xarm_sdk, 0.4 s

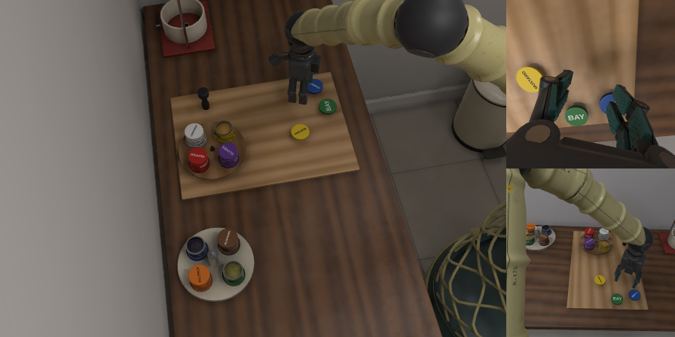R 508 -653 72, 0 0 -100, -63 -78 0, 64. Base. Camera 974 215 1341, -16 -47 -87, -91 41 -5
arm.set_servo_cartesian([508.3, -652.7, 72.4, -179.8, 0.1, -38.7])
arm.set_gripper_position(489)
base.move(0.0, 0.0, 0.0)

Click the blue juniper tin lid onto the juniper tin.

arm.set_servo_cartesian([452.7, -673.7, 54.7, -180.0, 0.4, -44.5])
